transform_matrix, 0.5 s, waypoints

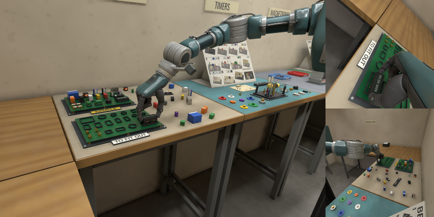R 486 304 893, 1 0 -100, 36 93 0, 31, tips 15 14 124, 15 76 125, 6 45 63, -10 42 56, -22 42 51. Base. Camera 77 780 1178, 55 -74 -38, -79 -61 5
matrix: -0.933 0.359 0.009 0.486 0.359 0.933 -0.005 0.304 -0.010 -0.001 -1.000 0.893; gripper: 0.031; thumb: 0.015 0.014 0.124; index: 0.015 0.076 0.125; middle: 0.006 0.045 0.063; ring: -0.010 0.042 0.056; little: -0.022 0.042 0.051
base: 0.000 0.000 0.000

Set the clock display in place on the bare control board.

matrix: -0.940 0.341 0.011 0.484 0.341 0.940 0.006 0.306 -0.009 0.009 -1.000 0.890; gripper: 0.016; thumb: 0.015 0.029 0.122; index: 0.016 0.062 0.122; ring: -0.011 0.043 0.056
